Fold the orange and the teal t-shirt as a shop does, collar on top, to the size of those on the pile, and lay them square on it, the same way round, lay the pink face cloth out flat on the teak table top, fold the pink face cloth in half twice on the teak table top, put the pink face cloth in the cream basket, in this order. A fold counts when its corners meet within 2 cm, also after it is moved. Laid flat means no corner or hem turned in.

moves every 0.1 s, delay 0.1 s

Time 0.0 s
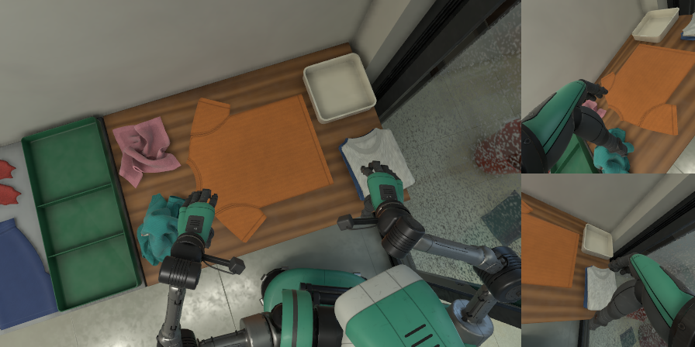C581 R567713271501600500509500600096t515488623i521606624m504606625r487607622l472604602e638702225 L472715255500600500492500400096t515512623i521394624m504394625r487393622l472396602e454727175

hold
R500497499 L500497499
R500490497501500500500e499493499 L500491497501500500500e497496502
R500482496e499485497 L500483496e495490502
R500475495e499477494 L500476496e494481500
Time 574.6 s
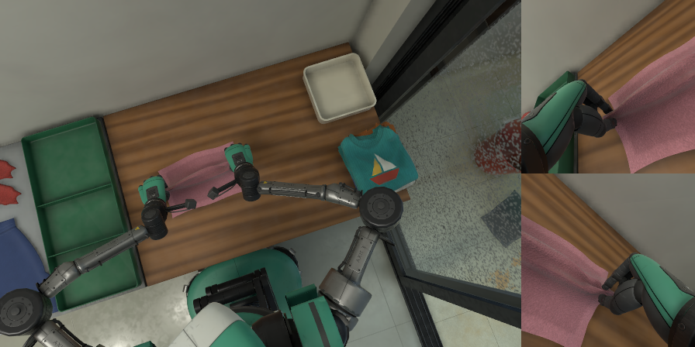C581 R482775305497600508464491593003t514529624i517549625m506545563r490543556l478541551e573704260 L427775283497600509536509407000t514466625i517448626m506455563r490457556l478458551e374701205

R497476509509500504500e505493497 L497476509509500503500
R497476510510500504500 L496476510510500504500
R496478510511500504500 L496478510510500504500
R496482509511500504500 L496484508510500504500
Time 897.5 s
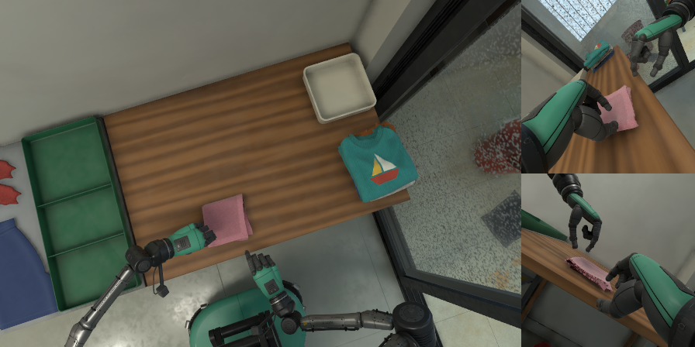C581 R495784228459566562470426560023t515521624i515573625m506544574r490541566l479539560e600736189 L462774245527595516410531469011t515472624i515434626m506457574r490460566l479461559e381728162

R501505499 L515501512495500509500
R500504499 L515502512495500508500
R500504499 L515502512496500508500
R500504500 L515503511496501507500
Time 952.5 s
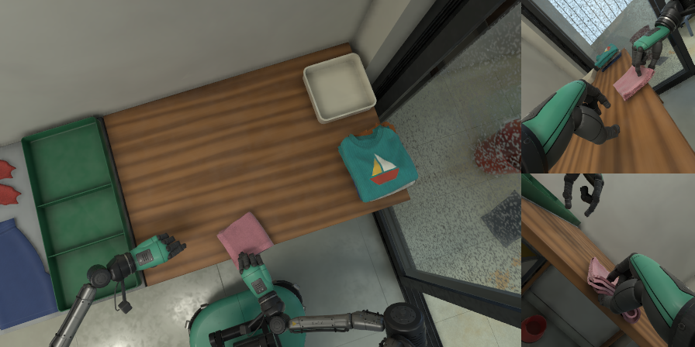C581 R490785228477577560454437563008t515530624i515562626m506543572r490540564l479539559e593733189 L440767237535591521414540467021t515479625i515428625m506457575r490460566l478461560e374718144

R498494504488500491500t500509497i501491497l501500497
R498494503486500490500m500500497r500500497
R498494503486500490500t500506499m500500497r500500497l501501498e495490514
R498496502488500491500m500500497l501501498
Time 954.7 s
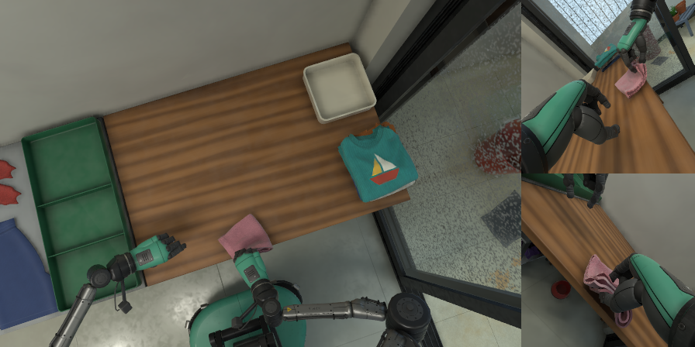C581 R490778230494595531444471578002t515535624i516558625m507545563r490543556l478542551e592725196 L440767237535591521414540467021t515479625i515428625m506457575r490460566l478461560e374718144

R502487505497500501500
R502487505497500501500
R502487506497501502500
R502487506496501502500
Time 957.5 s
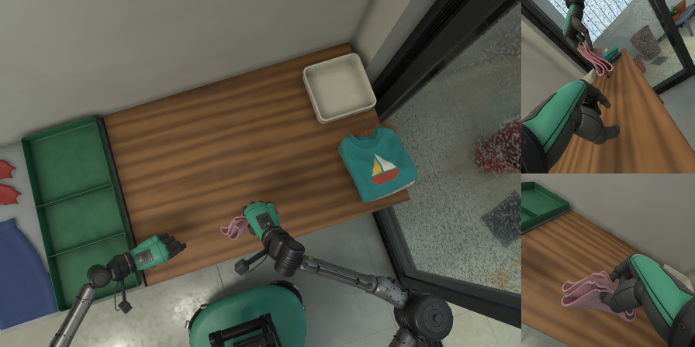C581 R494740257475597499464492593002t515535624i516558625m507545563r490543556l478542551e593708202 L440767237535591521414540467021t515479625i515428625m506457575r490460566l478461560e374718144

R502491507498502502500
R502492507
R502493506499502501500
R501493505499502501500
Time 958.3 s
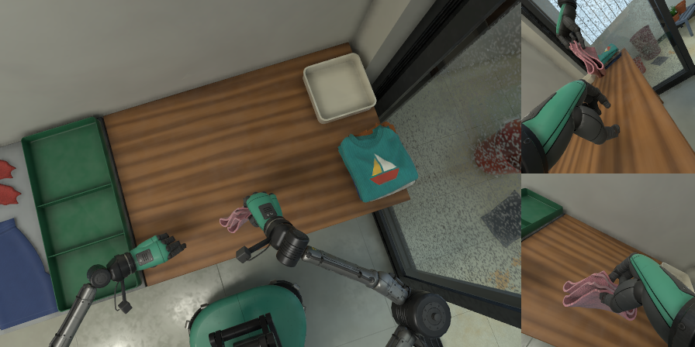C581 R494734261472596496468494595002t515535624i516558625m507545563r490543556l478542551e592707204 L440767237535591521414540467021t515479625i515428625m506457575r490460566l478461560e374718144

hold
hold
hold
hold
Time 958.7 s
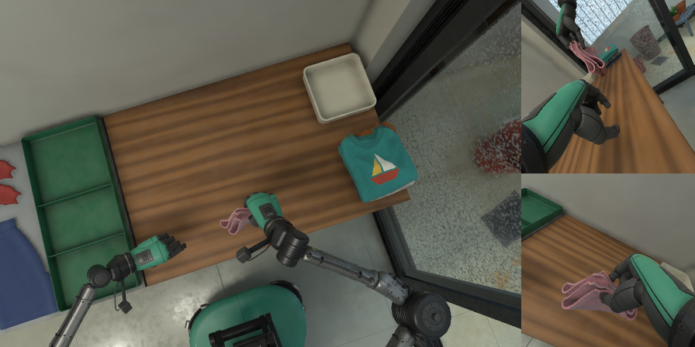C581 R495734261472596496468494595002t515535624i516558625m507545563r490543556l478542551e592707204 L440767237535591521414540467021t515479625i515428625m506457575r490460566l478461560e374718144

hold
hold
hold
hold
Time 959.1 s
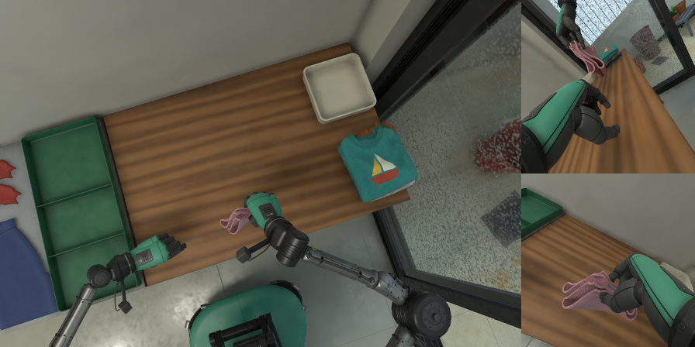C581 R495734261472596496468494595002t515535624i516558625m507545563r490543556l478542551e592707204 L440767237535591521414540467021t515479625i515428625m506457575r490460566l478461560e374718144

hold
hold
hold
hold
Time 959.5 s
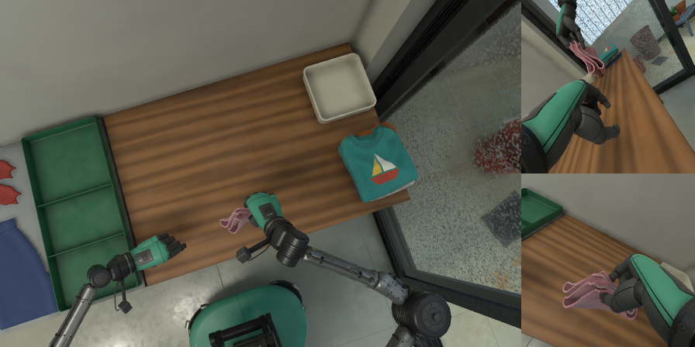C581 R495734261472596496468494595002t515535624i516558625m507545563r490543556l478542551e592707204 L440767237535591521414540467021t515479625i515428625m506457575r490460566l478461560e374718144

hold
B501499500
B505497500
B512493500
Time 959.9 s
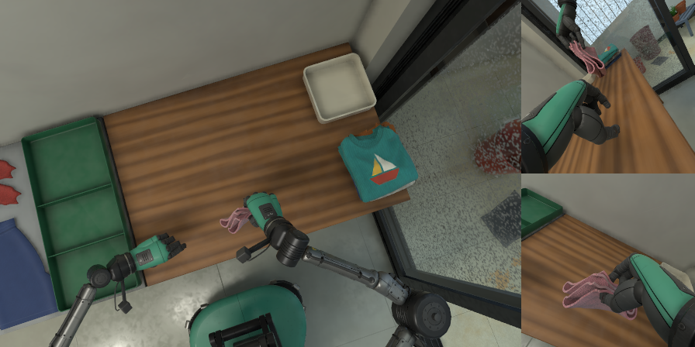C581 R495734261472596496468494595002t515535624i516558625m507545563r490543556l478542551e592707204 L440767237535591521414540467021t515479625i515428625m506457575r490460566l478461560e374718144

B520488501
B527484501
B532481501
B536478501
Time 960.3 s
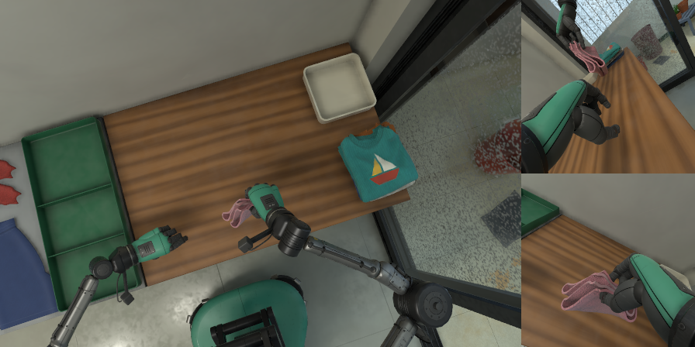C581 R496734269472596497468494595002t515535624i516558625m507545563r490543556l478542551e594707212 L441767244535591522414540467021t515479625i515428625m506457575r490460566l478461560e376718151

B539476501
B540475501
B541475501
B540476501
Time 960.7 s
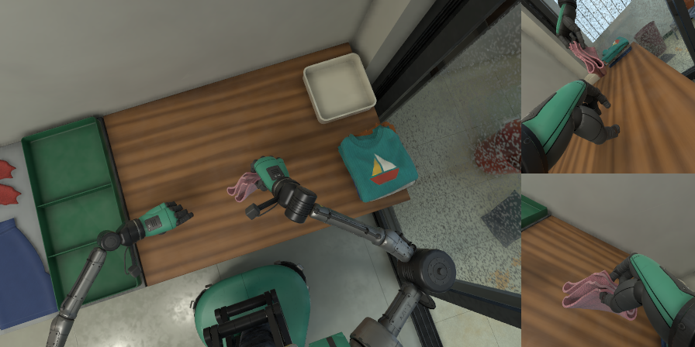C581 R500734287472596496468494595002t515535624i516558625m507545563r490543556l478542551e598707229 L445767262535591521415540467021t515479625i515428625m506457575r490460566l478461560e380718169

B538477501
B534480501
B529482501
B523486500
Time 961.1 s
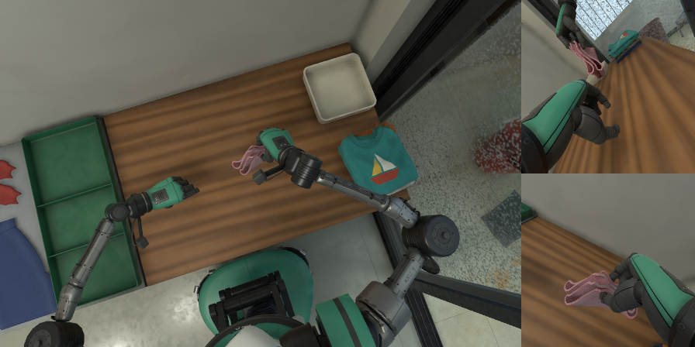C581 R503735305472596496468494594002t515535624i516558625m507545563r490543556l478542551e601707247 L448768279535591521415540467021t515479625i515428625m506457575r490460566l478461560e384718186

B517490500
B510494500
hold
hold
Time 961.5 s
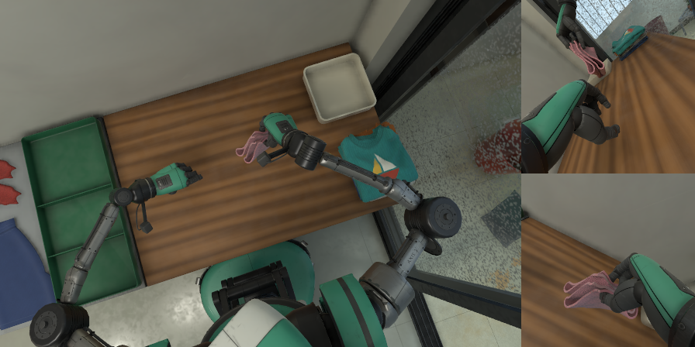C581 R505735313472596496468495594002t515535624i516558625m507545563r490543556l478542551e603707256 L450768288534591521415540467021t515479625i515428625m506457575r490460566l478461560e386718194

hold
hold
hold
hold
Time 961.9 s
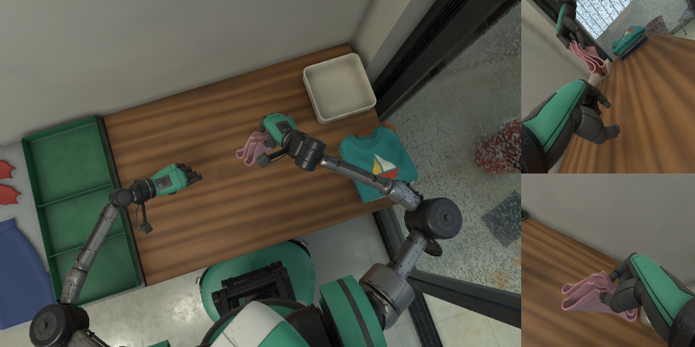C581 R505734312472596496468494594002t515535624i516558625m507545563r490543556l478542551e603707256 L450767287535591522415540467021t515479625i515428625m506457575r490460566l478461560e386718194

hold
hold
hold
hold
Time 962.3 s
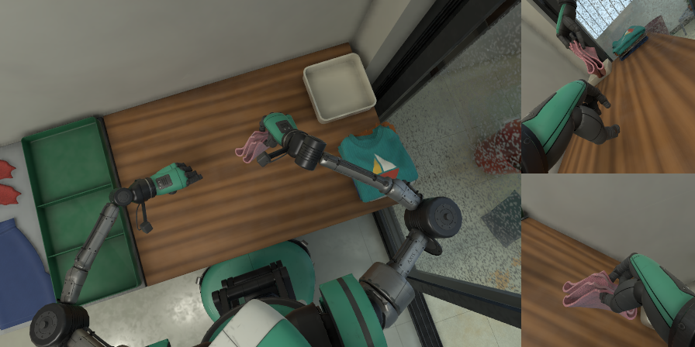C581 R505734313472596496468494594002t515535624i516558625m507545563r490543556l478542551e603707256 L450767288535591521415540467021t515479625i515428625m506457575r490460566l478461560e386718194

hold
hold
hold
hold
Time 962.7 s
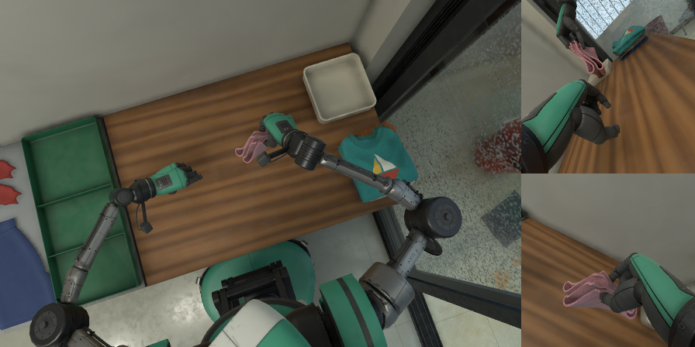C581 R505734313472596496468494594002t515535624i516558625m507545563r490543556l478542551e603707256 L450767288535591521415540467021t515479625i515428625m506457575r490460566l478461560e386718194

hold
hold
hold
hold
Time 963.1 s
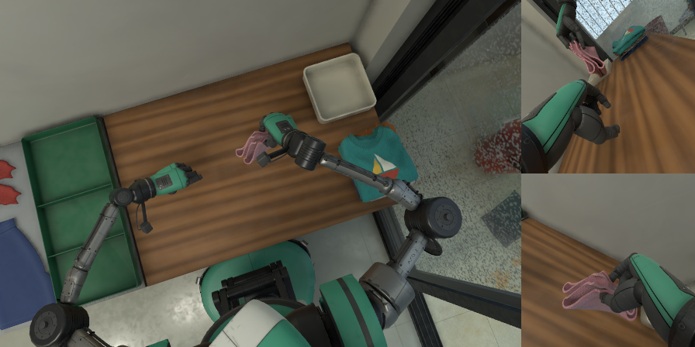C581 R505734313472596496468494594002t515535624i516558625m507545563r490543556l478542551e603707256 L450767288535591521415540467021t515479625i515428625m506457575r490460566l478461560e386718194

hold
hold
hold
hold
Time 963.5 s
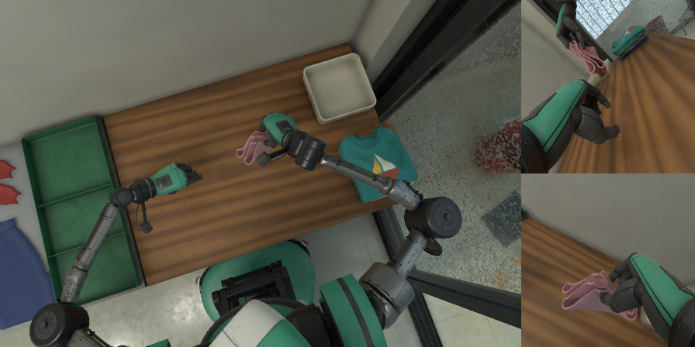C581 R505734313472596496468494594002t515535624i516558625m507545563r490543556l478542551e603707256 L450767288535591521415540467021t515479625i515428625m506457575r490460566l478461560e386718194

hold
hold
hold
hold
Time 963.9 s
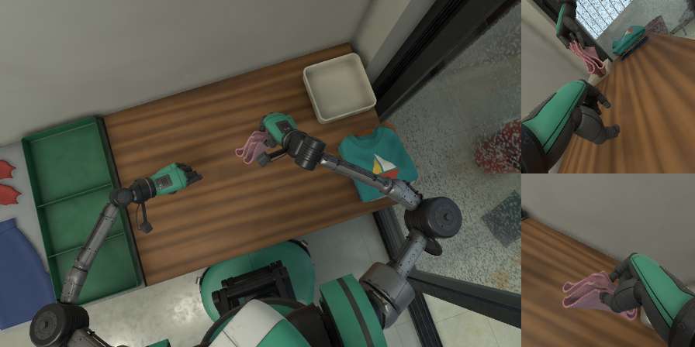C581 R505734313472596496468494594002t515535624i516558625m507545563r490543556l478542551e603707256 L450767288535591521415540467021t515479625i515428625m506457575r490460566l478461560e386718194

hold
hold
hold
hold
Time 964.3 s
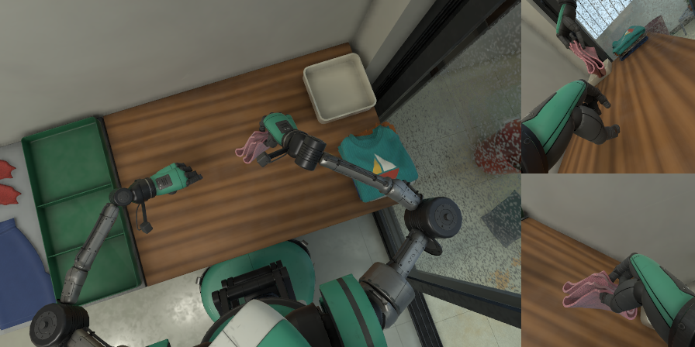C581 R505734313472596496468494594002t515535624i516558625m507545563r490543556l478542551e603707256 L450767288535591521415540467021t515479625i515428625m506457575r490460566l478461560e386718194

hold
R504499503500501500500
R507499506501502500500
R510499508501503500500
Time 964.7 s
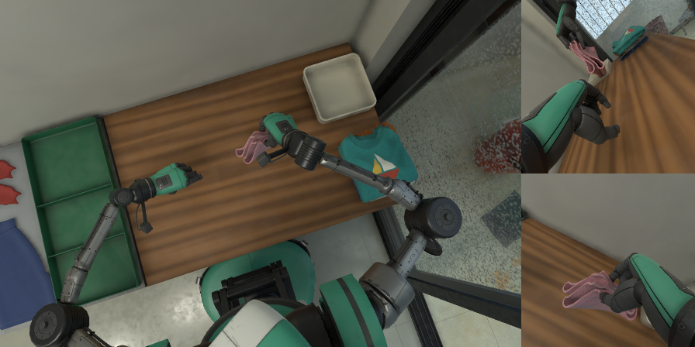C581 R505734313472596496468494595002t515535624i516558625m507545563r490543556l478542551e603707256 L450767288535591521415540467021t515479625i515428625m506457575r490460566l478461560e386718194

R511499509501504500500
R512499510501504500500
R512499511501504500500
R513499512501505500500
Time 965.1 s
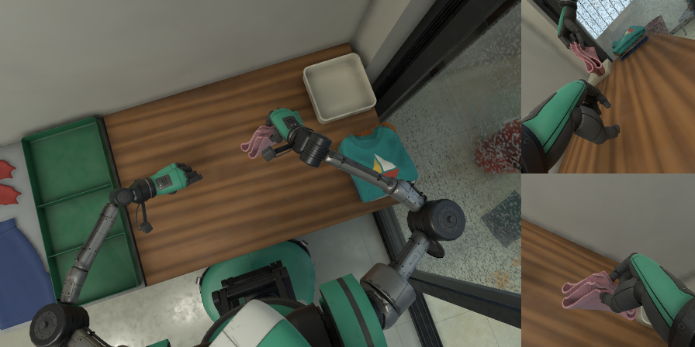C581 R510734317472596499473493596002t514535624i516558625m507545563r490543556l478542551e605706254 L450767288535591521415540467021t515479625i515428625m506457575r490460566l478461560e386718194

R515499513501505500500
R516499513501506500500
R517499514501506500500
R517499515501506500500
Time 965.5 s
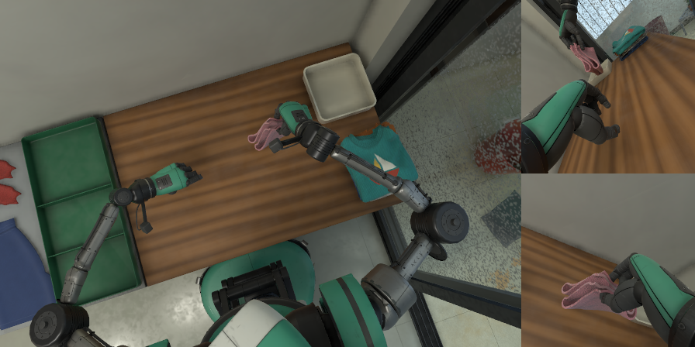C581 R515734322472596502479492597002t514535624i516558625m507545563r490543556l478542551e607706253 L450767288535591521415540467021t515479625i515428625m506457575r490460566l478461560e386718194

R518500516502506500500
R519500516502506500500
R520499516502506500500
R520498517502507500500
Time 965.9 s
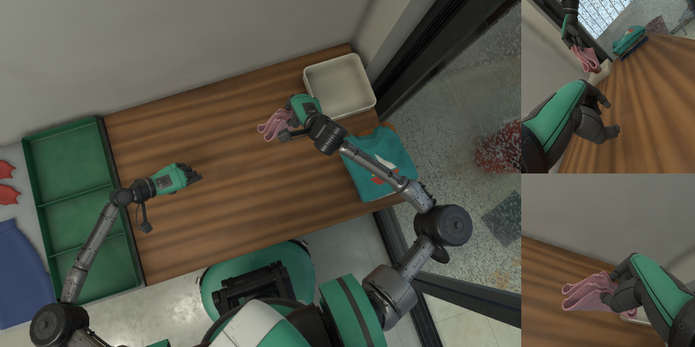C581 R523734329472596506487490599002t514535624i516558625m507545563r490543556l478542551e608705251 L450767288535591521415540467021t515479625i515428625m506457575r490460566l478461560e386718194

R520499517502507500500
R521500518502507500500
R522500519502507500500
R522500519502508500500
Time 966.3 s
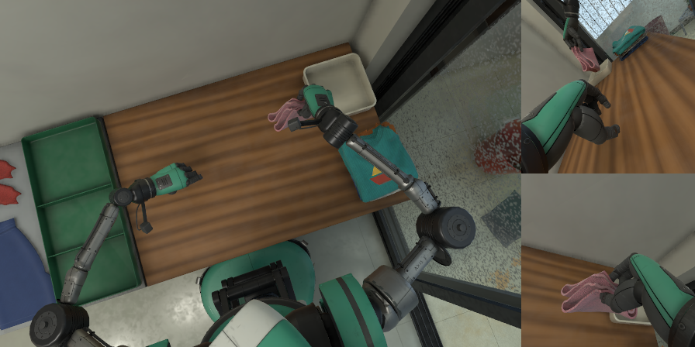C581 R531734336472595511497488599002t514535623i516558625m507545563r490543556l478542551e609705250 L450767288535591521415540467021t515479625i515428625m506457575r490460566l478461560e386718194

R522500519502508500500
R522500519502508500500
R524500520502507499500
R525500521503507499500e500496501
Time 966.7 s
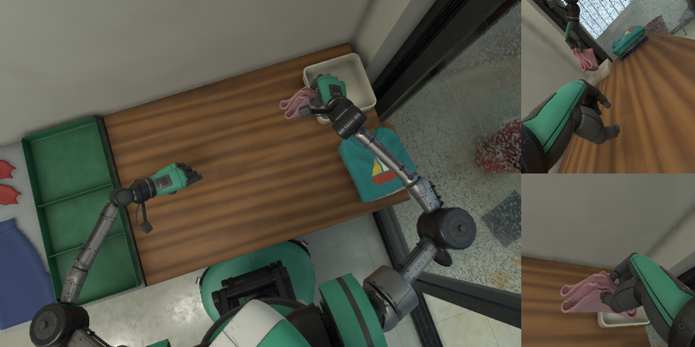C581 R540734344474595516507485599001t514535623i516558625m507545563r490543556l478542551e609705250 L450767288535591521415540467021t515479625i515428625m506457575r490460566l478461560e386718194

R526500522503507499500
R527500522503508499500
R527501522503508499500
R526501521503507500500
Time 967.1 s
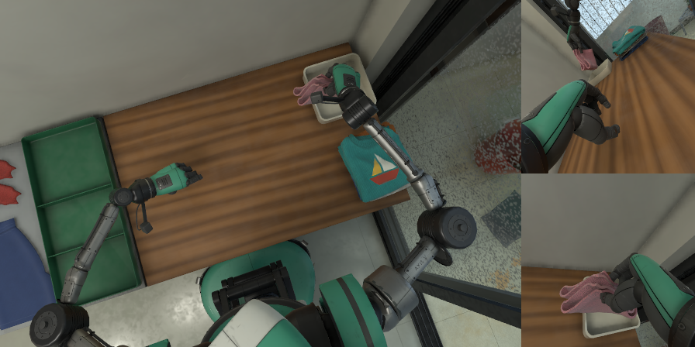C581 R550734353477595522517482597001t513535623i516558625m507545563r490543556l478542551e609704250 L450767288534591521415540467021t515479625i515428625m506457575r490460566l478461560e386719194

R525501521503507500500
R524502519503507499500
R522502518503507499500
R520502517503507499500
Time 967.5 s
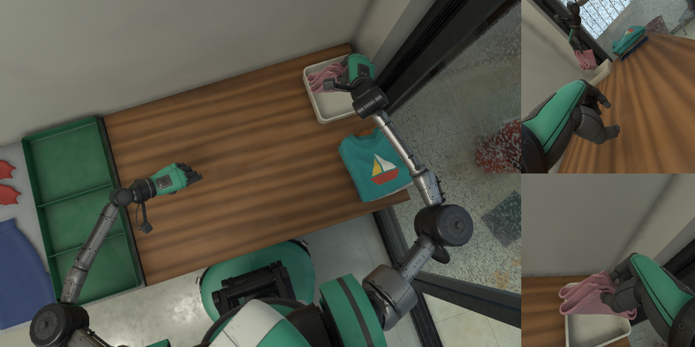C581 R561735362479594527526478594001t513535623i516558625m507545563r490543556l478542551e608705252 L450767288534591521415540467021t515479625i515428625m506457575r490460566l478461560e386719194

R518502516503507499500
R515503513503506499500
R512503511503506499500
R510503509503506499500
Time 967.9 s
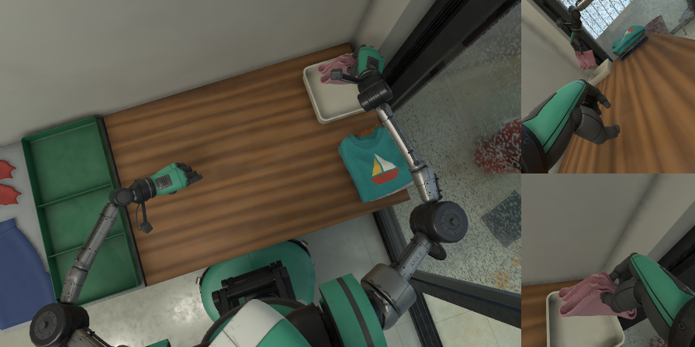C581 R568736369483593532534475591001t513535623i516558625m507545563r490543556l478542551e606706254 L450767288534591521415540467021t515479625i515428625m506457575r490460566l478461560e386719194

R508503507502505499500
R506505506502503499500
R504508505503501499500
R503511504503500499500
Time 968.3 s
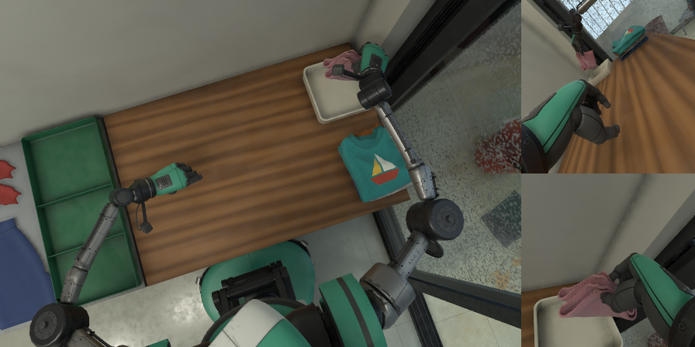C581 R572737372486592536540472587001t513535623i516558625m507545563r490543556l478542551e604708255 L450767288534591521415540467021t515479625i515428625m506457575r490460566l478461560e386719194

R504512503503500499500
R503513502502500499500
R502513502502500499500
R501511501502500499500
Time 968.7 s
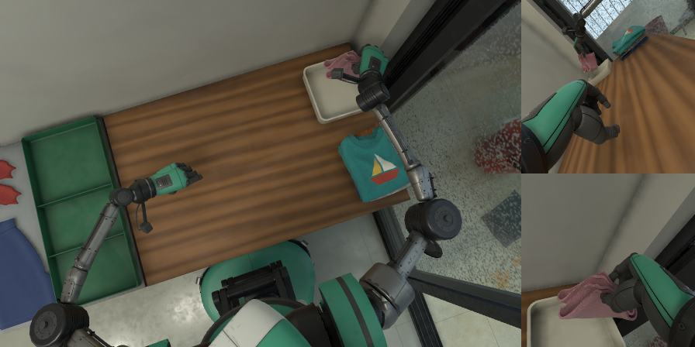C581 R573742374488591539539468586001t513536623i516558625m507545563r490543556l478542551e604709254 L450767288534591521415540467021t515479625i515428625m506457575r490460566l478461560e386719194

R501510501502500499500
hold
hold
hold
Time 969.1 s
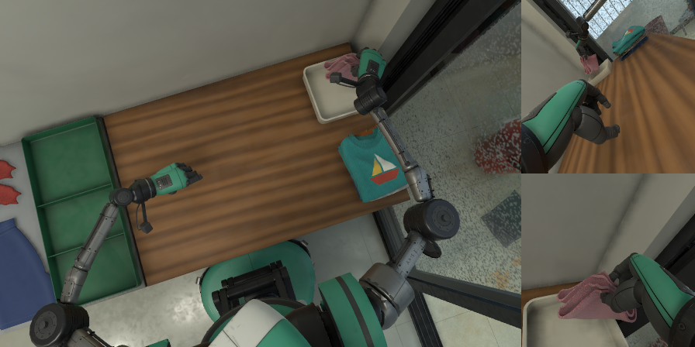C581 R574746374489590541539466586001t513536623i516558625m507545563r490543556l478542551e604711254 L450767288534591521415540467021t515479625i515428625m506457575r490460566l478461560e386719194

hold
hold
hold
R500500500
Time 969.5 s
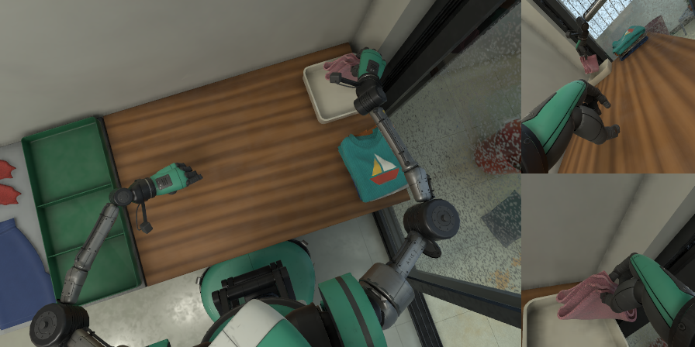C581 R574746374489590541539466586001t513536623i516558625m507545563r490543556l478542551e604711254 L450767288535591521415540467021t515479625i515428625m506457575r490460566l478461560e386719194

hold
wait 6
R500501501
R500502503501499500500
R501503505
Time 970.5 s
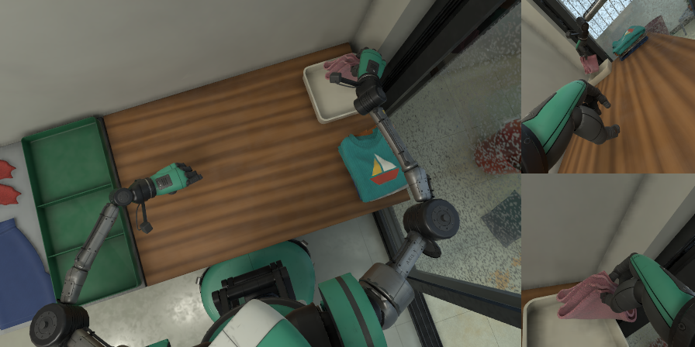C581 R574746374489590541539466586001t513536623i516558625m507545563r490543556l478542551e604711254 L450767288534591521415540467021t515479625i515428625m506457575r490460566l478461560e386719194

R501504506501498499500
R500505506501498499500
R500506505502498499500
R500506504502498499500
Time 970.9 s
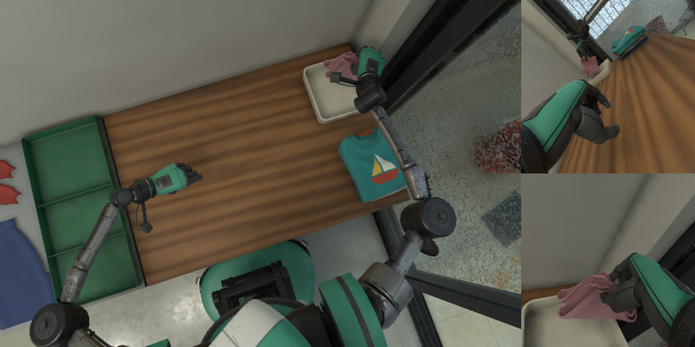C581 R574748377488590542536464586001t513536623i516558625m507545563r490543556l478542551e602712255 L450767288534591521415540467021t515479625i515428625m506457575r490460566l478461560e386719194

R500506504502498498500
R500506503
R500507502501498499500
R500507500501498499500
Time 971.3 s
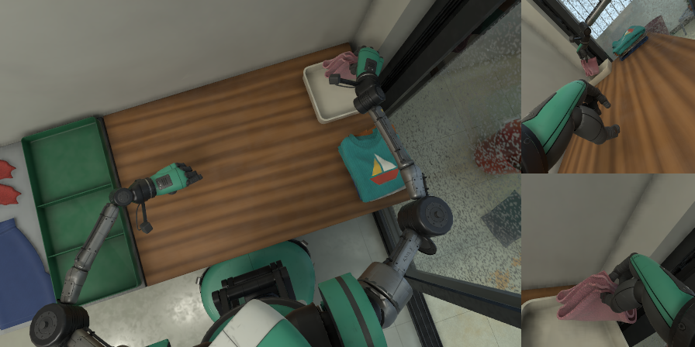C581 R574751379489589544533462586001t513536623i516559625m507545563r490543556l478542551e601713256 L450767288534591521415540467021t515479625i515428625m506457575r490460566l478461560e386719194

R499507499502499499500
R499507497501500499500
R498507496501500499500
R498507495501500498500
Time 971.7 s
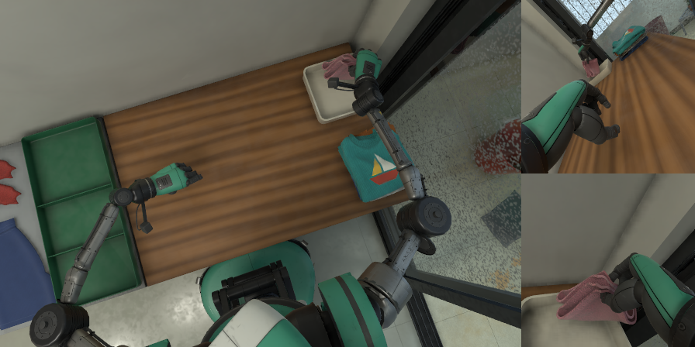C581 R573754378489589545531460586001t514536623i516559625m507545563r490543556l478542551e601714256 L450767288534591521415540467021t515479625i515428625m506457575r490460566l478461560e386719194

R497507494e503499498
R497506493
R497505493500500499500
R497505493
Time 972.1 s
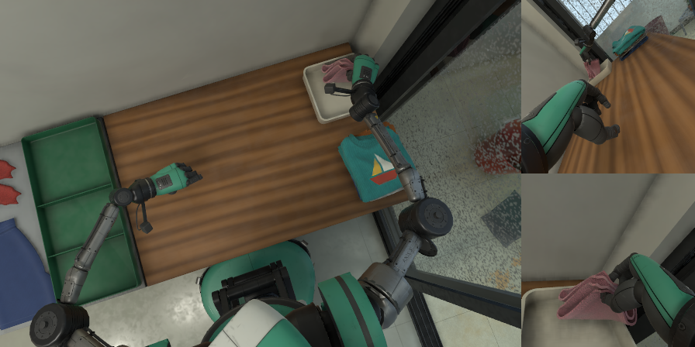C581 R573757376491588546531459586001t514536623i516559625m507545563r490543556l478542551e602714255 L450767288535591521415540467021t515479625i515428625m506457575r490460566l478461560e386719194

R498505493501500499500
R498505493
R498503494
R499502496
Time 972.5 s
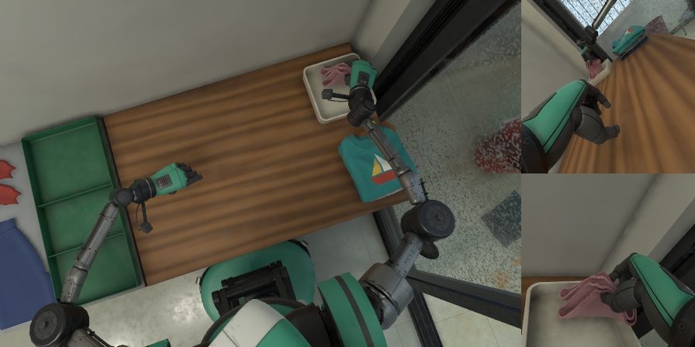C581 R572759374492588547530458585001t514536623i516559625m507545563r490543556l478542551e604715253 L450767288535591521415540467021t515479625i515428625m506457575r490460566l478461560e386719194

hold
hold
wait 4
R499498501500500499500
R498496502499499497500
